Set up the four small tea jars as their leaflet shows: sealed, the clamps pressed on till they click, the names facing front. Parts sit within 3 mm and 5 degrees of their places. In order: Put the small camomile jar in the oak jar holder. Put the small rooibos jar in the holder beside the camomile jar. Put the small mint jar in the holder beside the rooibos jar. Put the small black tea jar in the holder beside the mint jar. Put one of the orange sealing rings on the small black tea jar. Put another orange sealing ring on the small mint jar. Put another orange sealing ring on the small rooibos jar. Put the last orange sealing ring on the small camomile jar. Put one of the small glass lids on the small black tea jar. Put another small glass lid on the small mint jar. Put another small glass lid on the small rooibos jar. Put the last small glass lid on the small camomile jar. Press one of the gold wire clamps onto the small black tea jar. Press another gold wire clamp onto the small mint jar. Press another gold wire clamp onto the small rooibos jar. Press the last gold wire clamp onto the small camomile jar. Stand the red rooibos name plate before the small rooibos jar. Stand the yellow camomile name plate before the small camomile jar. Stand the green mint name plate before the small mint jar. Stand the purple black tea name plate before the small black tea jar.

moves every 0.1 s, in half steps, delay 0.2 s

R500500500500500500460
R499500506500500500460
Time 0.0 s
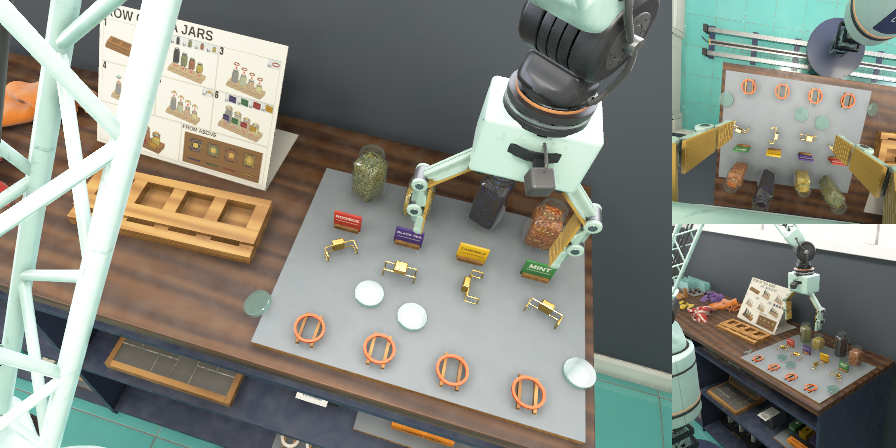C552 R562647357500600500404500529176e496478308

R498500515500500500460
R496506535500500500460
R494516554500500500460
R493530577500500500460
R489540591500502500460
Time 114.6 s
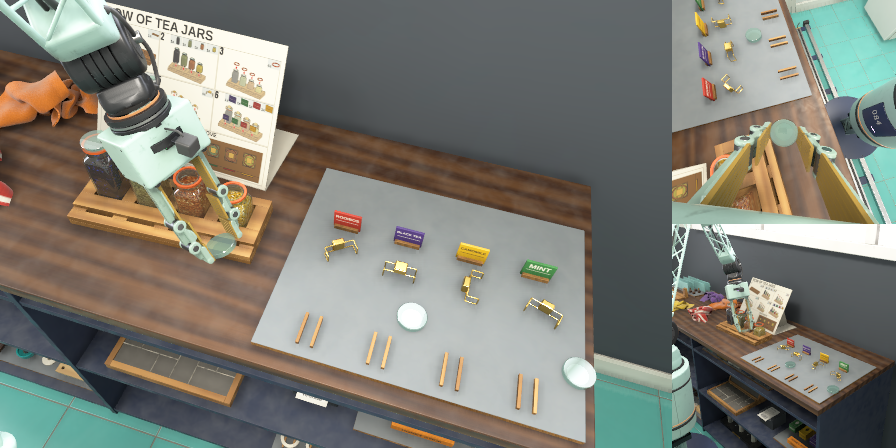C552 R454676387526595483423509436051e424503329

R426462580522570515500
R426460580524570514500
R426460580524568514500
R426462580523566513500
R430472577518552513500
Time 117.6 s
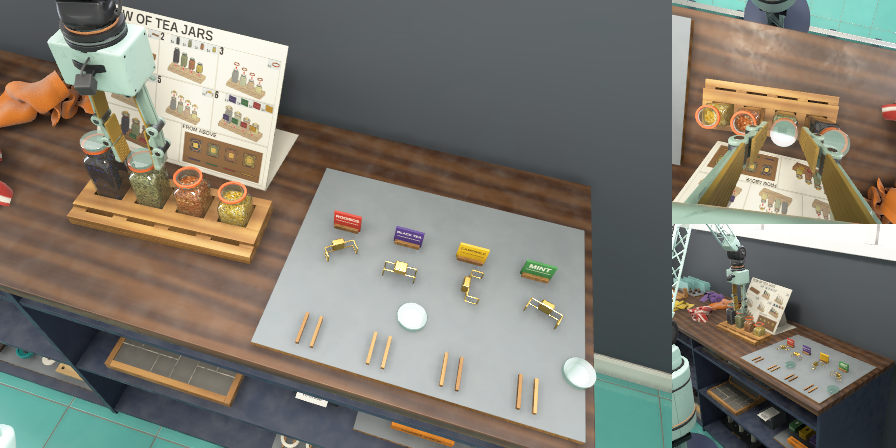C552 R420672424500600500403500524064e419506338

hold
R500490500
R501478498
R510466494
R525462489500500500512
R551470476
R573486461
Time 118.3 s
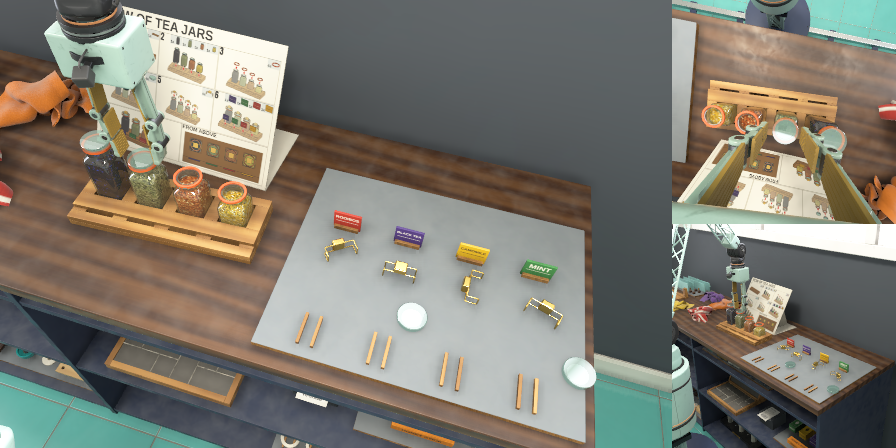C552 R422666423500600501403500524065e419504333

R590504452
R596514449
R598520450
R599522448
R599520448
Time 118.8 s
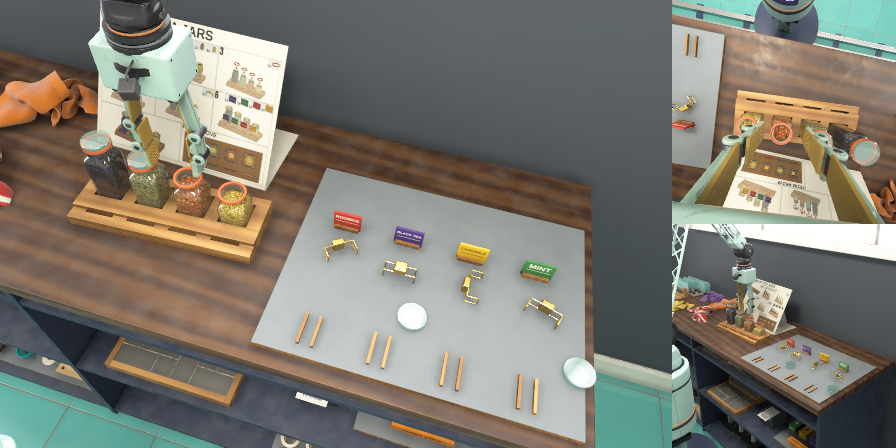C552 R444667411499600501403498524076e429502326

R599522448498500496500
R599520448
R598522446
R599522448
R599522448
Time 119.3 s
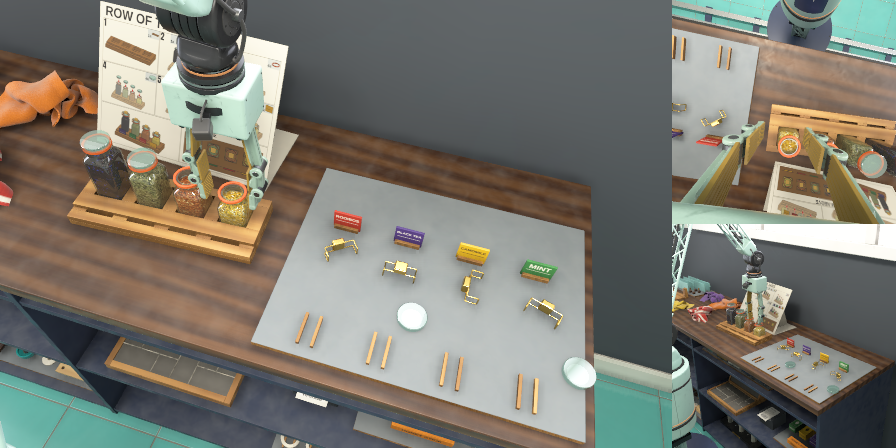C552 R469672398498600501403497524076e440502323

R599522448
R600522447
R599522448
R599522448
R599522448
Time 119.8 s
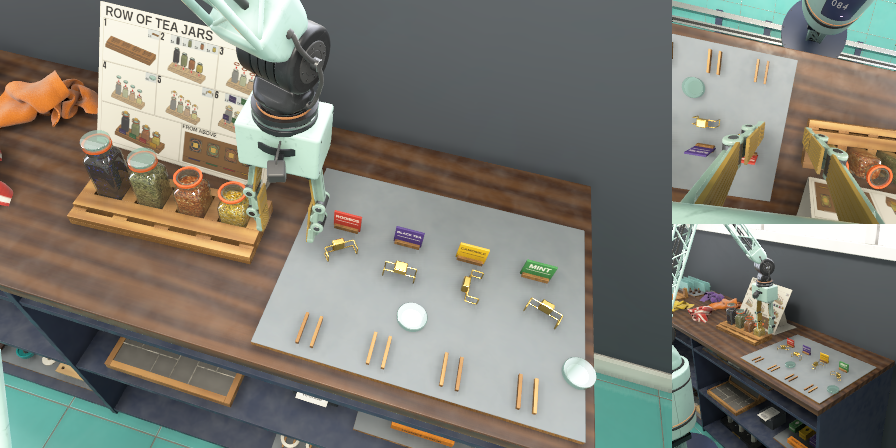C552 R495678385498600501403497524076e453504321

R599522448
R599522448
R599522448
R599522448
R599522448
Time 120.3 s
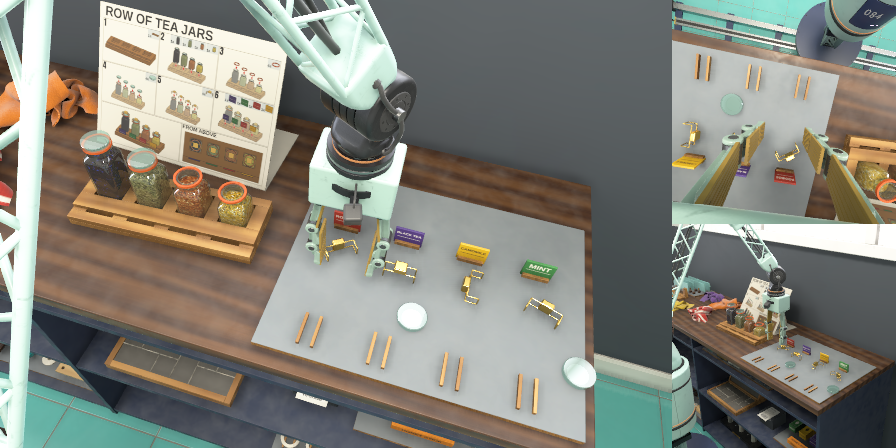C552 R523684370498600501403498524076e468507319

R595524451
R589528454
R567532465
R545534478
R521532491
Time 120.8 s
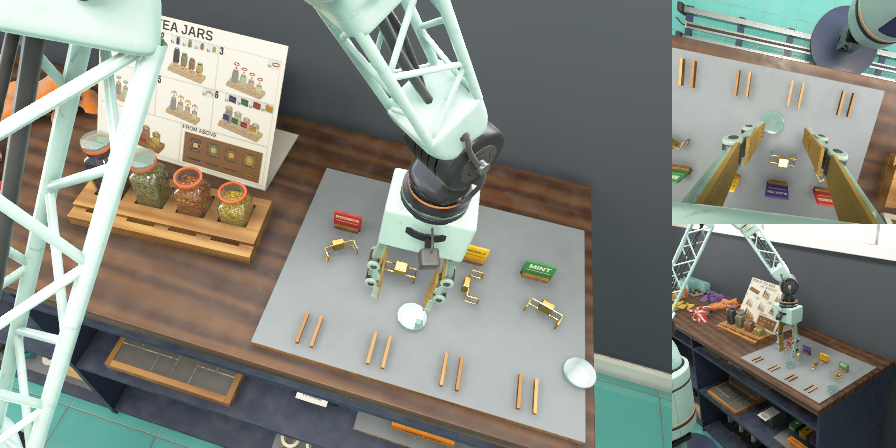C552 R543690360498600501403498524076e484513316

R506526497
R500514500
hold
hold
hold
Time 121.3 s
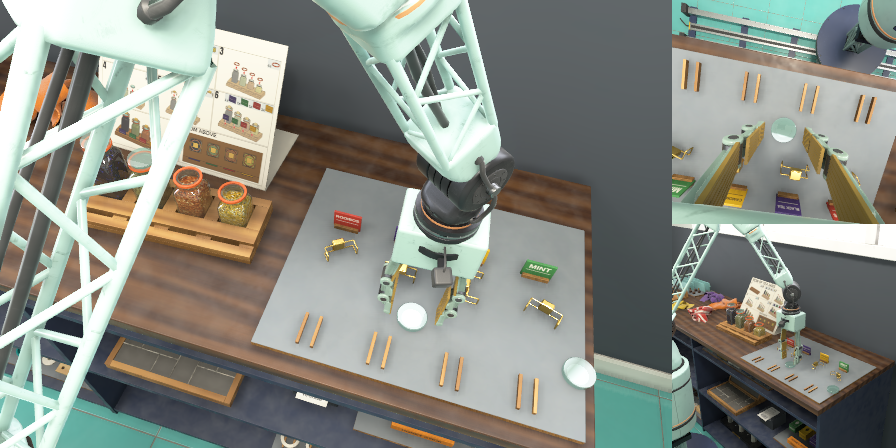C552 R545695358500600500403500524076e488515318

hold
hold
R500506500
R502514501
R501522503
R499524502
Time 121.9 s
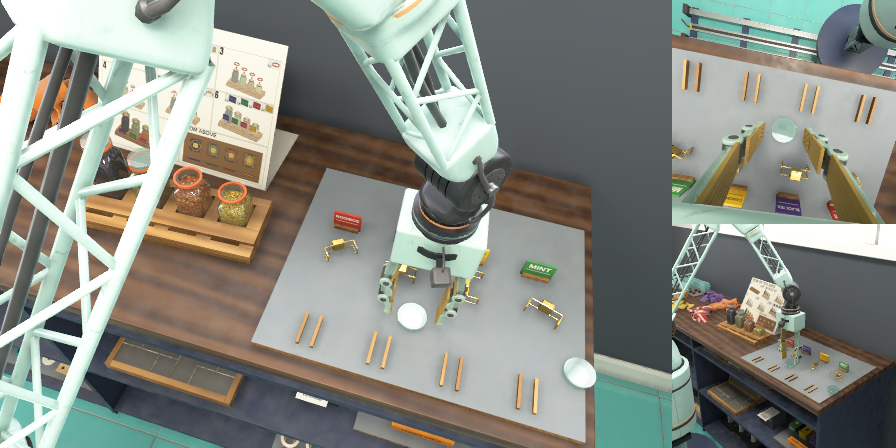C552 R546696359500600500403500524076e488516319

R498522499
R500516500
hold
R500502500
R501500498500500500473
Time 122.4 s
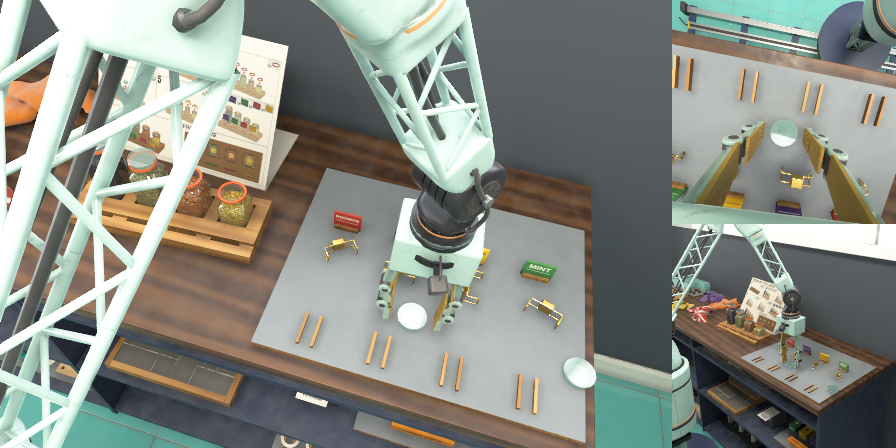C552 R546701359500600500403500524076e491518321

R500500500
hold
hold
hold
hold
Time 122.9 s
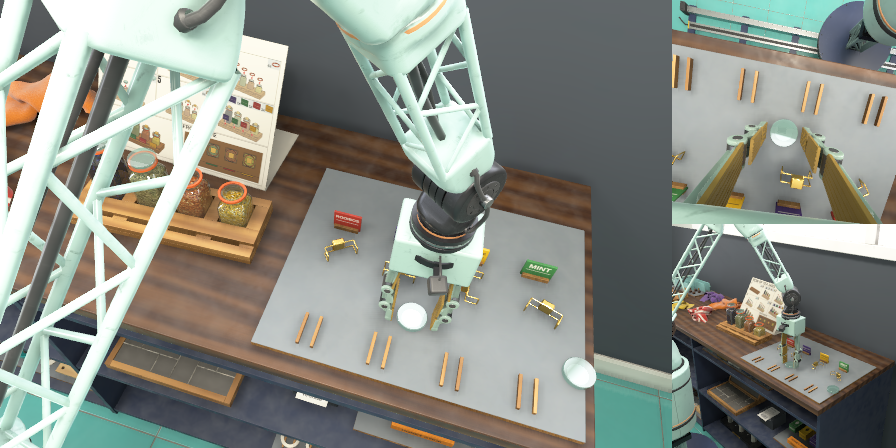C552 R546701359500600500403500524053e491518321

hold
R500500500500500500495
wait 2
R500490500
R497478501
R483460509
R465448521
R439448534
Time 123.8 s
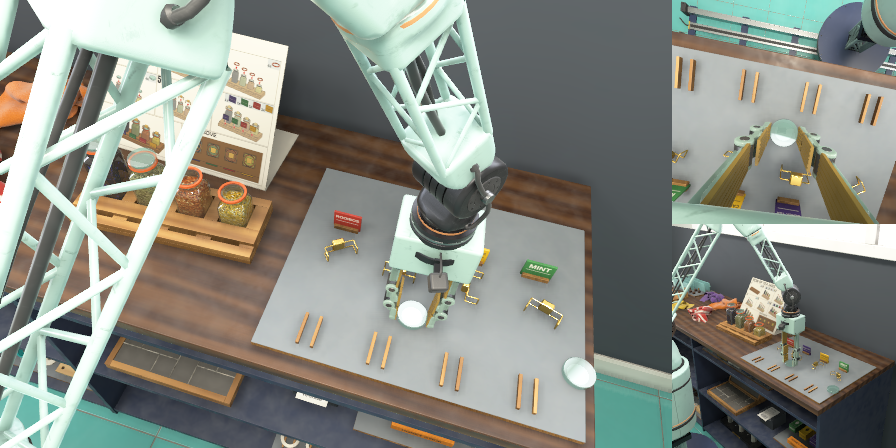C552 R544695360500600500403500524052e488516320

R420456546
R409468554
R406474555
R404478555
R405478554
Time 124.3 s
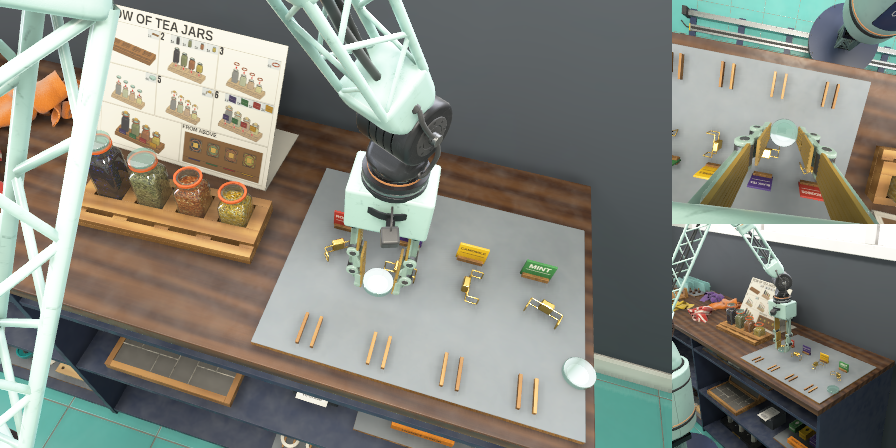C552 R524686371502600499403502524052e470509321

R404478555
R405476556
R405478556
R405478554
R404478555
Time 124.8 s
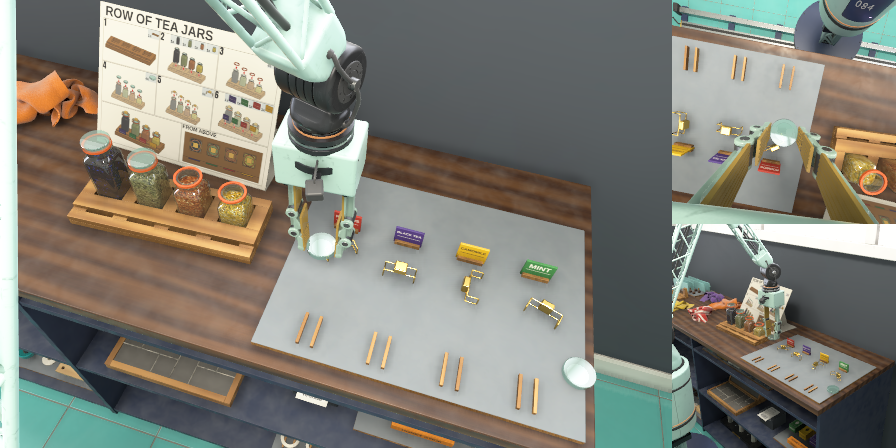C552 R500680385502600499403502524052e455505323

R404478555
R404478555
R405478556
R405478556
R404478555
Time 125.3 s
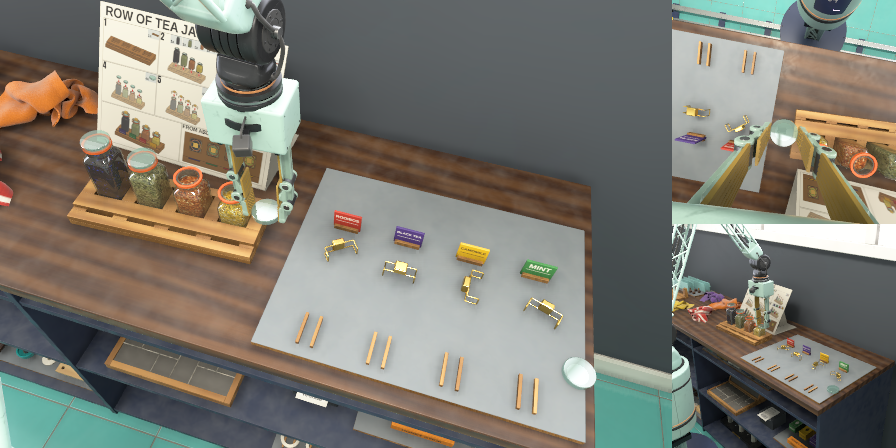C552 R475674399502600499403502524052e441503326

R404478555
R405478556
R409482554
R416488549
R437502537
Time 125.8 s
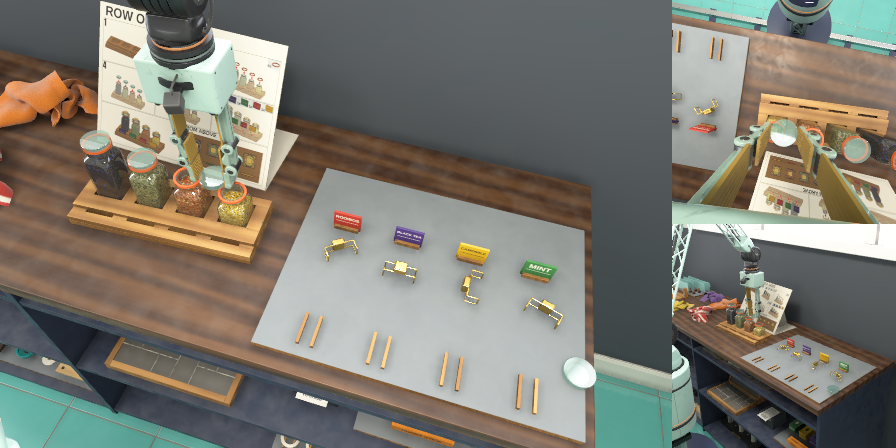C552 R451668413502600499403502524052e431503329

R457514526
R479522513
R494524506
R502516501
hold
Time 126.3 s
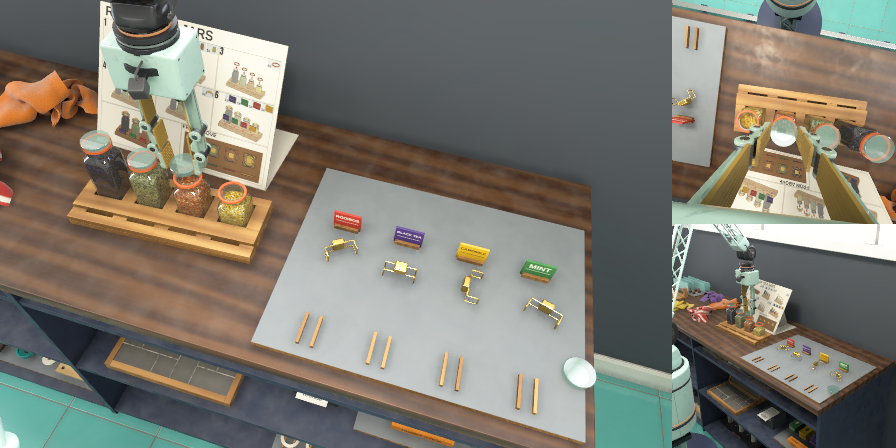C552 R441671419500600500403500524052e428505335

hold
hold
hold
R500506500
R500512500
R499518502
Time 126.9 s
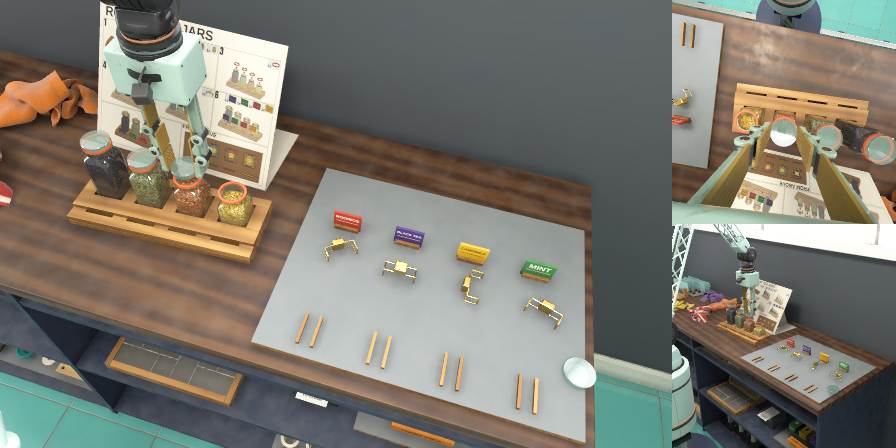C552 R441672419500600500403500524052e428505335

R500518500
R500516500
R500512500
R500508500
hold
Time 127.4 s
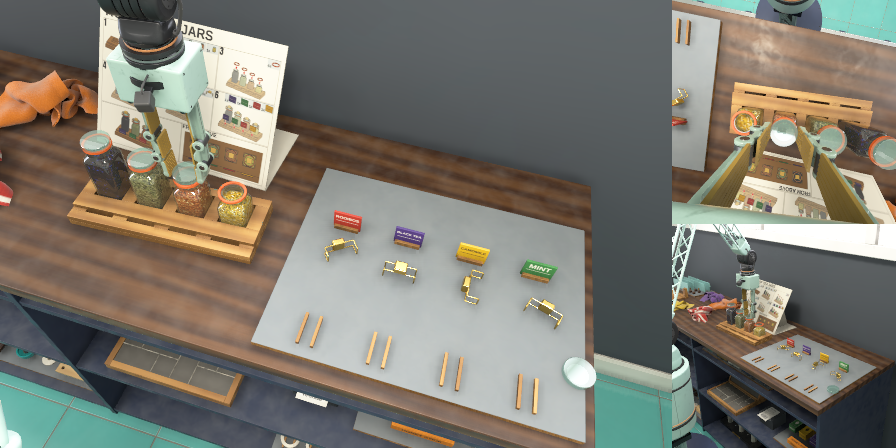C552 R441676419500600500403500524052e428507338

hold
R500502500500500500512
hold
hold
hold
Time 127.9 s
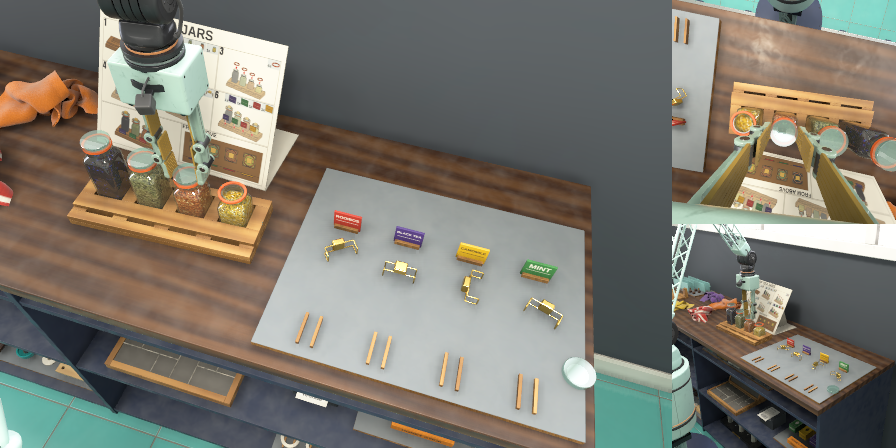C552 R441677419500600500403500524057e428507338

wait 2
R500488500
R501476498
R511464493
R526460487500500500512
R553468475
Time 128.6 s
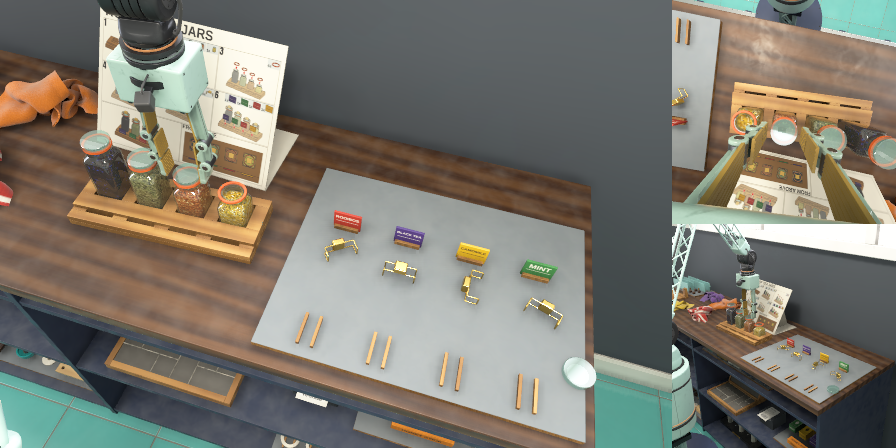C552 R441674419500600500403500524064e428505335

R577482463
R593500454
R598506450
R603514449
R603516449
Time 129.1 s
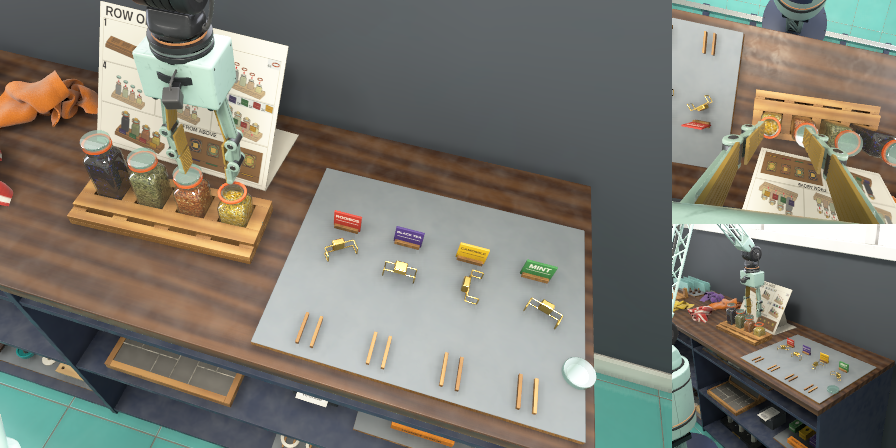C552 R461669409499600501403498524076e436503327

R602516450
R601514449
R602516448
R602516448
R602516450
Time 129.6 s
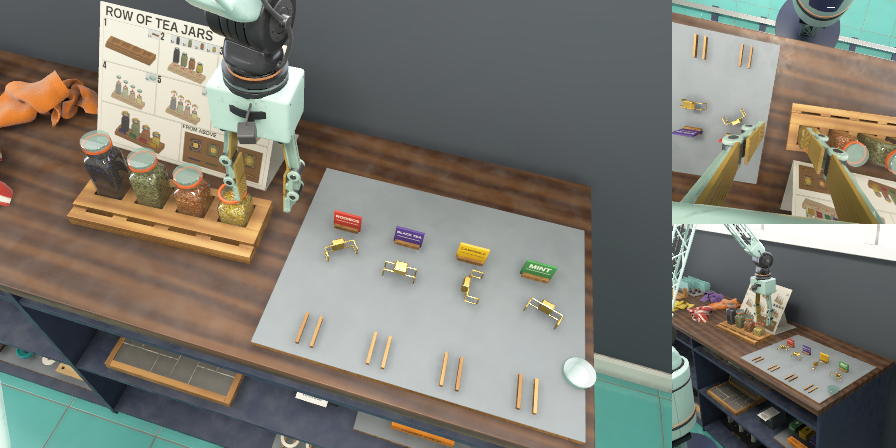C552 R485672397498600501403498524076e448504323

R602514450
R602516450
R601516449
R601516449
R603514449
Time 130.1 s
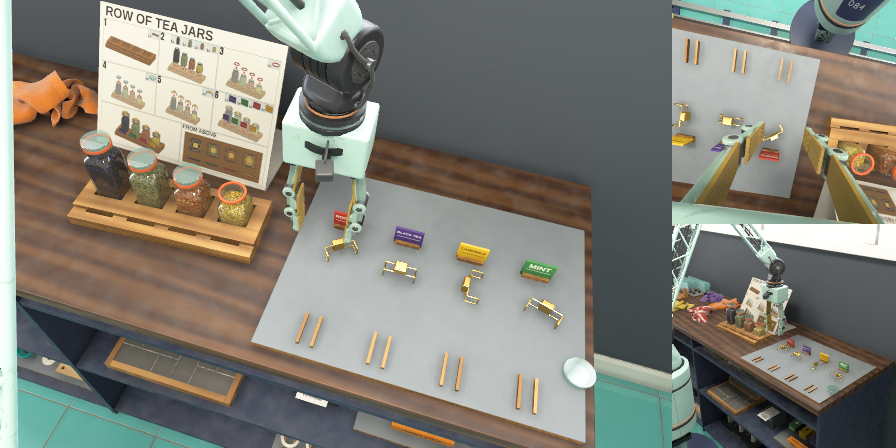C552 R511676384498600501403497524076e462506321

R605516450
R602516450
R602516450
R602516450
R602516450
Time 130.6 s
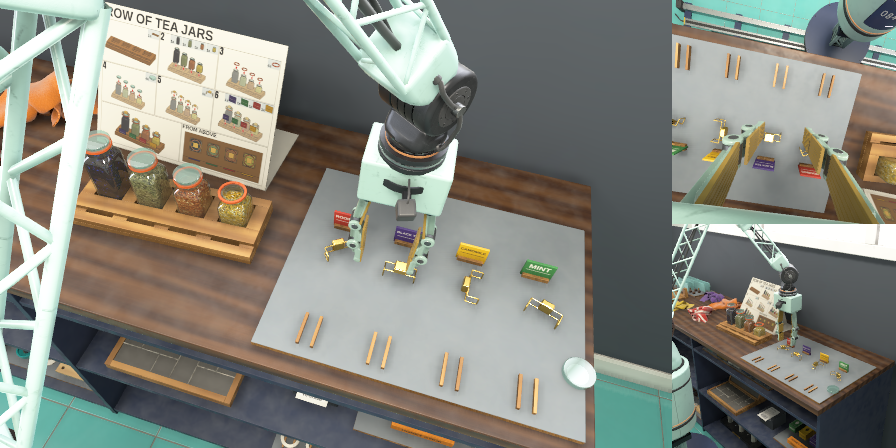C552 R537680371498600501403498524076e477511318

R601516449
R601516449
R602516450
R604516451
R602516450
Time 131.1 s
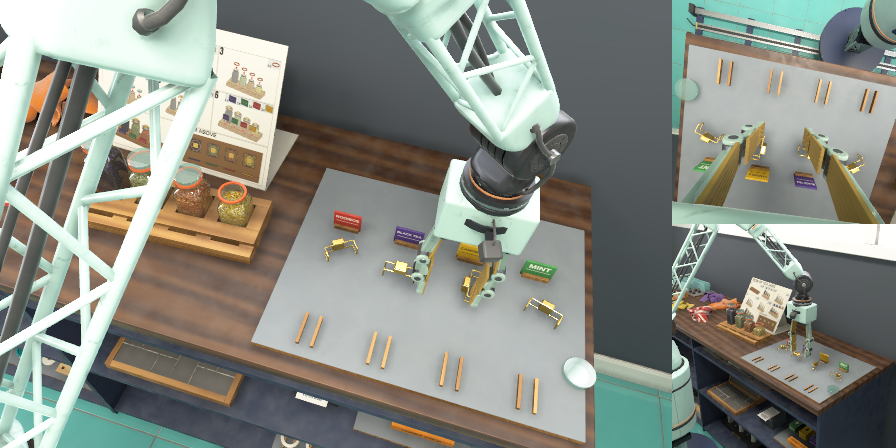C552 R563683358498600501403498524076e494517314

R602516450
R603518449
R602516450
R602516450
R599516453
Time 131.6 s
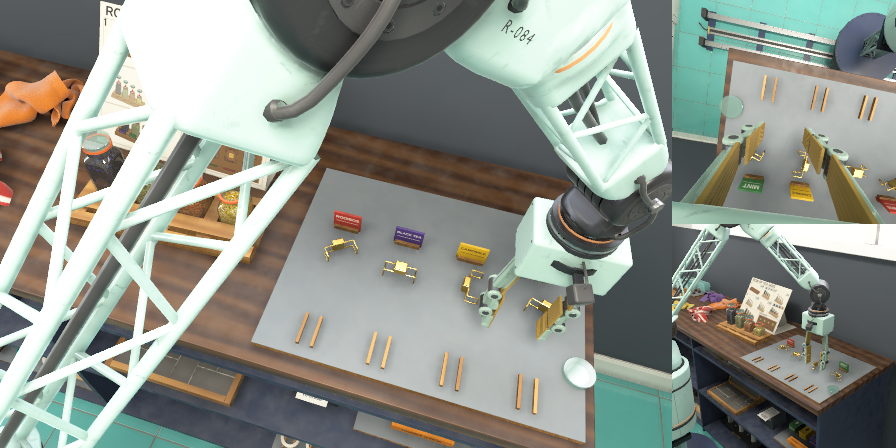C552 R589687346498600501403498524076e511526309

R592518456
R573518466
R553522475
R529522486
R509524496
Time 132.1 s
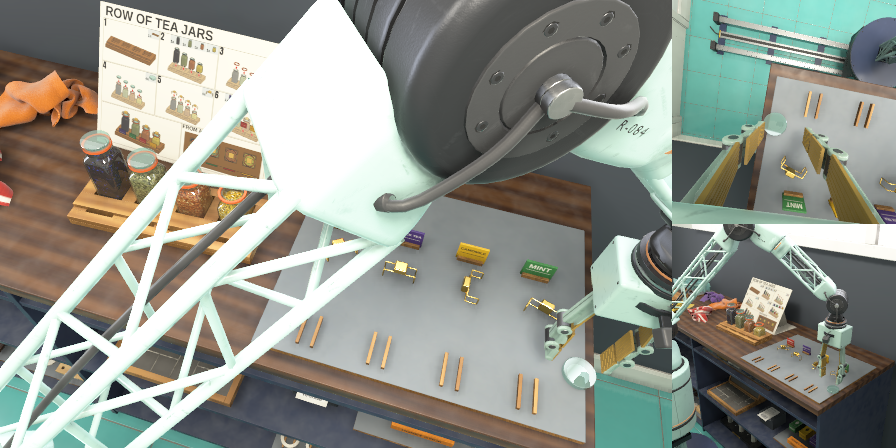C552 R612691335498600501403498524076e524536305

R500514500
hold
hold
hold
hold
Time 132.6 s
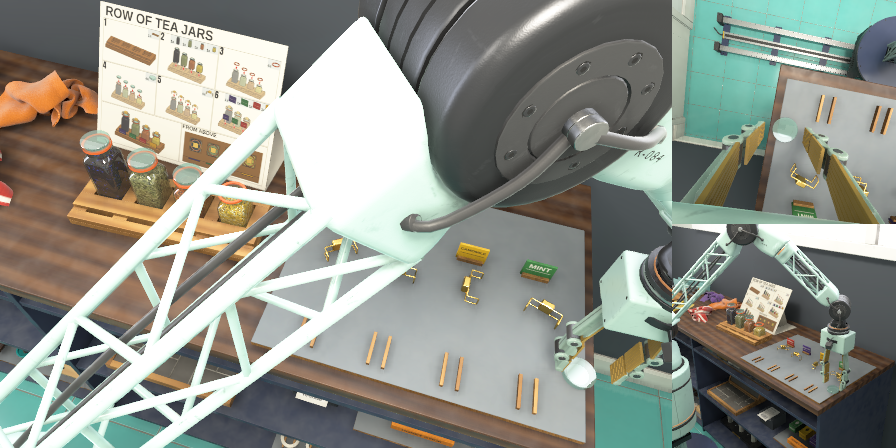C552 R614695334500600500403500524076e526537305

R499506502
R497512501
R497522501
R497526501
R499524502
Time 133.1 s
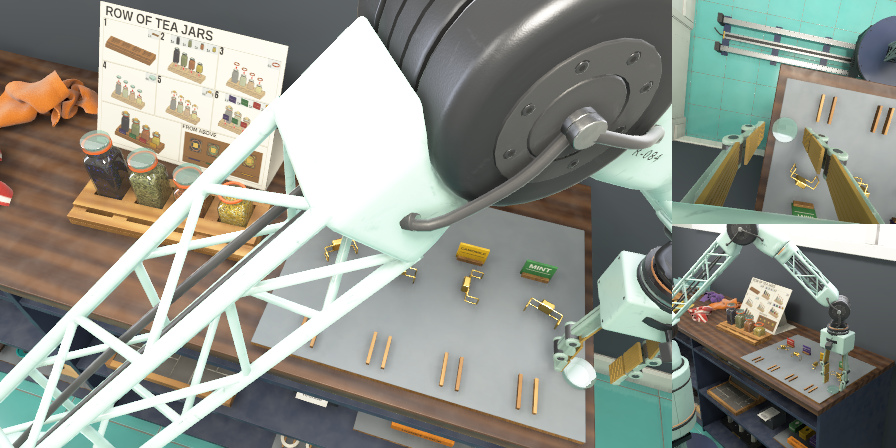C552 R614696334500600500403500524076e526538306

R500516500
hold
hold
R500498500500500500472
hold
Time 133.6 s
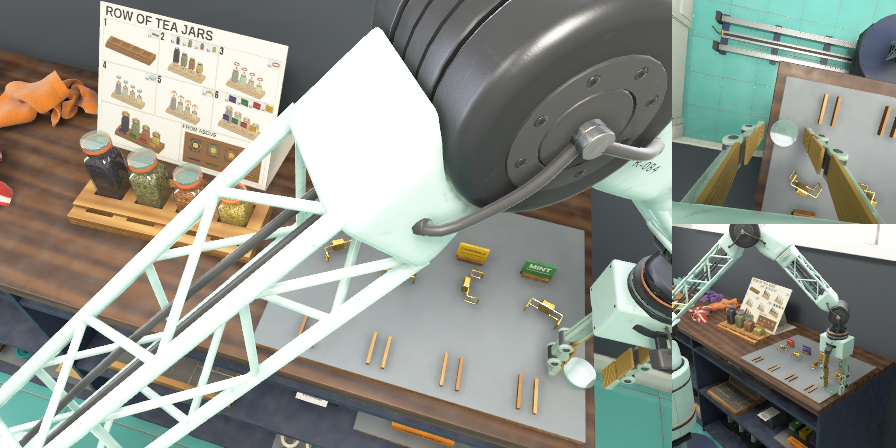C552 R613701334500600500403500524076e528540306

hold
hold
hold
hold
hold
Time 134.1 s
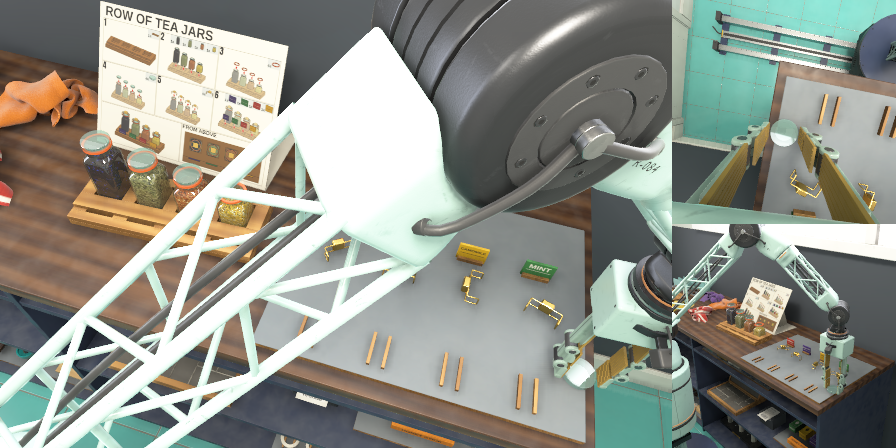C552 R613700334500600500403500524051e528540306

hold
R500490500
R497476501
R487456506
R473444515
R449442528
R427448539
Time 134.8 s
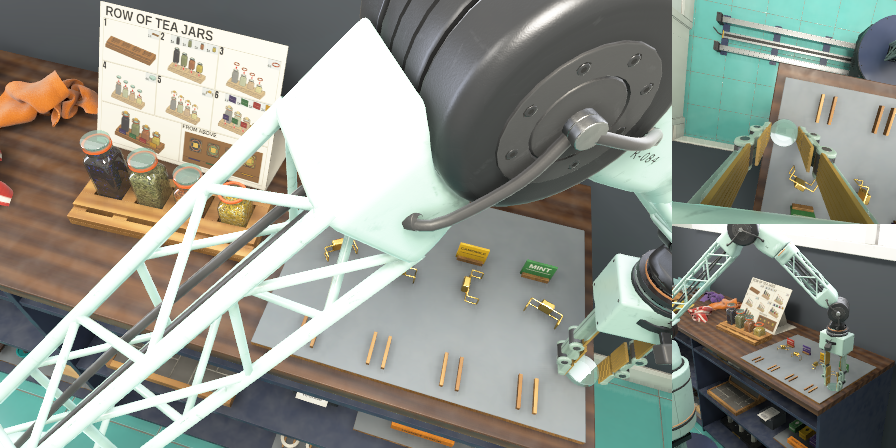C552 R612695335500600500403500524051e523535306

R409464549
R401474552
R400484553
R398488552
R400490553
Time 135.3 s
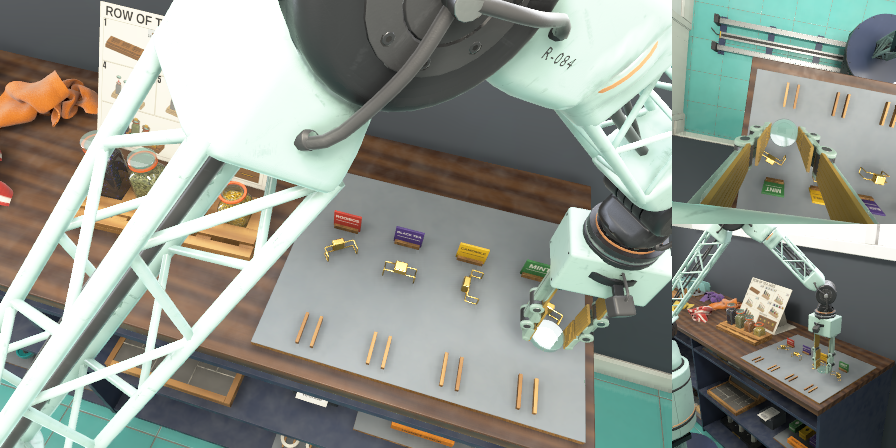C552 R588684347502600500403502524051e505523310

R398492552
R397490554
R397492554
R397490554
R400492553
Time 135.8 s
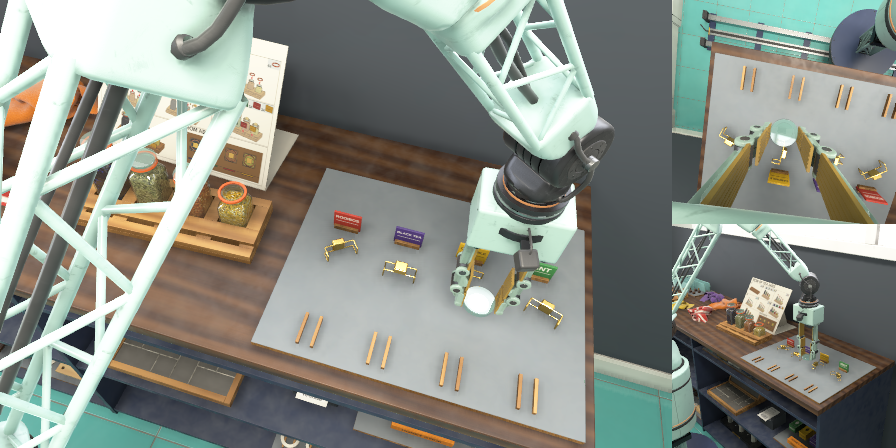C552 R565681359502600499403502524051e489515316

R400490553
R399492555
R397492554
R397492554
R399490555
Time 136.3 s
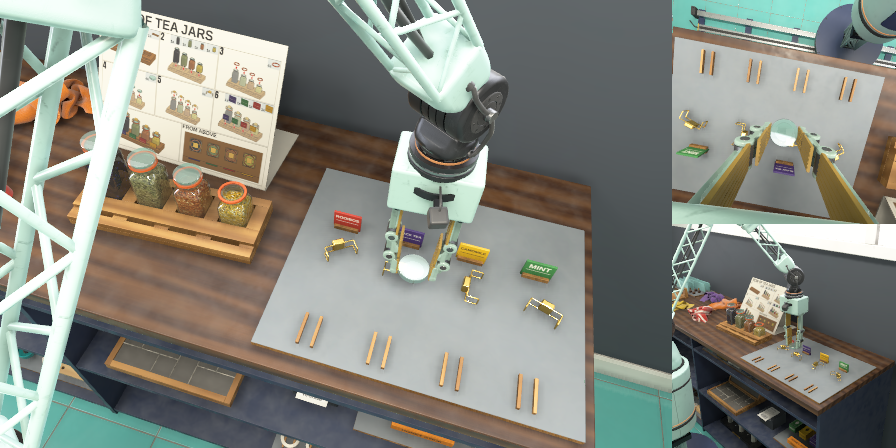C552 R539679373502600499403502524051e473510320

R399490555
R399492555
R397490554
R397492554
R397492554
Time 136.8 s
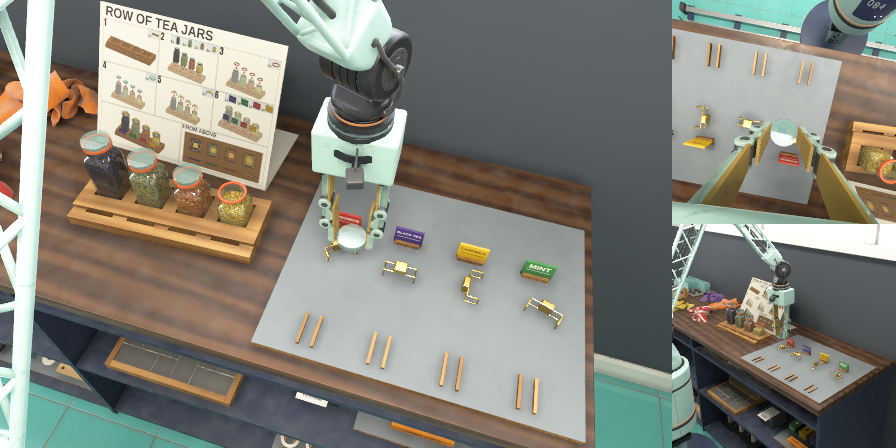C552 R512677387502600499403502524051e459506324

R399492555
R399490555
R399492555
R399490555
R403492553
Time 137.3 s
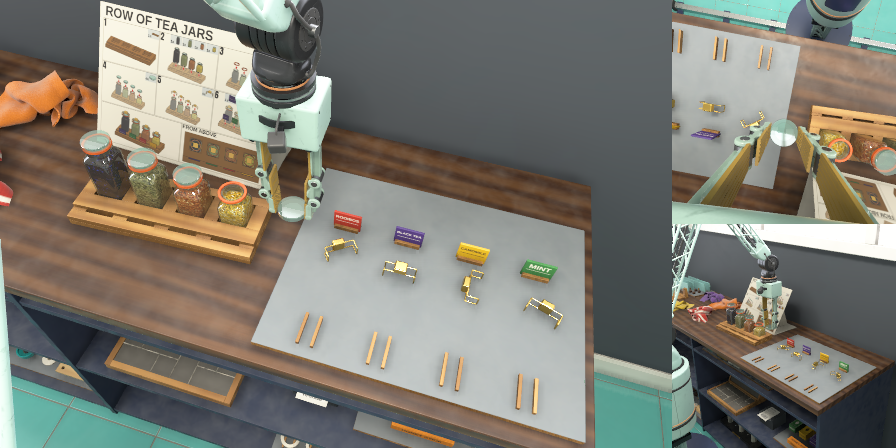C552 R486674401502600499403502524051e446505329

R412494549
R429500540
R448508530
R472516516
R492520507
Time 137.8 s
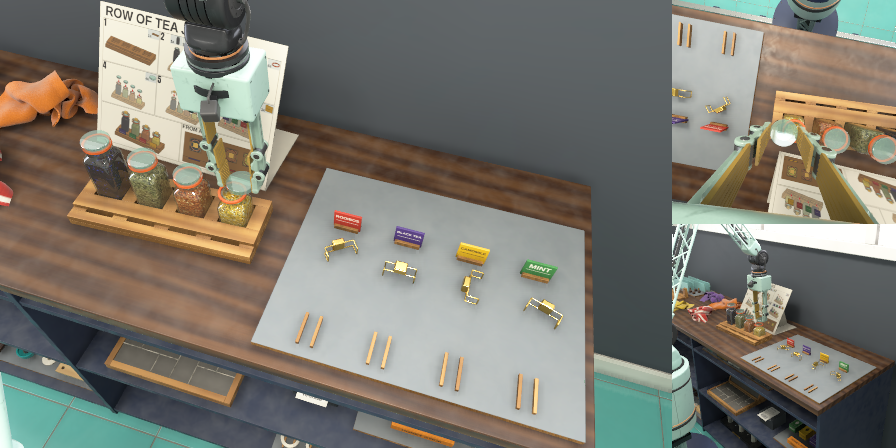C552 R464673412502600499403502524051e437506333

R500514500
hold
R500500500
hold
hold
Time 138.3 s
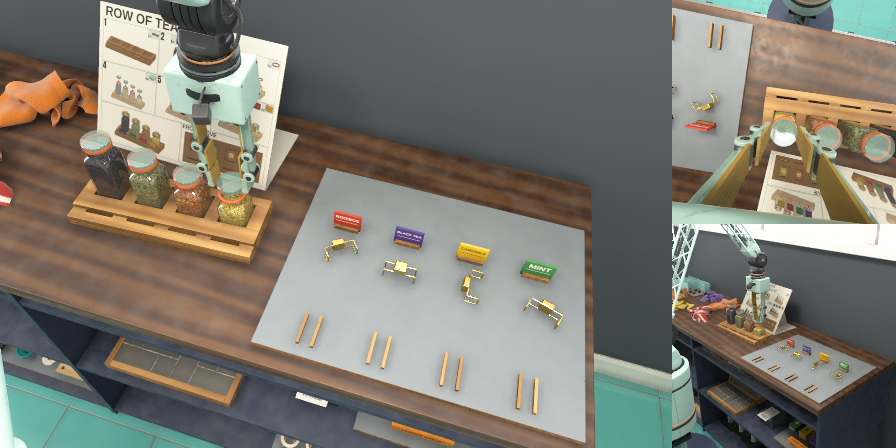C552 R462676414500600500403500524051e438506335

R500506500
R500512500
R500518500
R500518500
R500516500
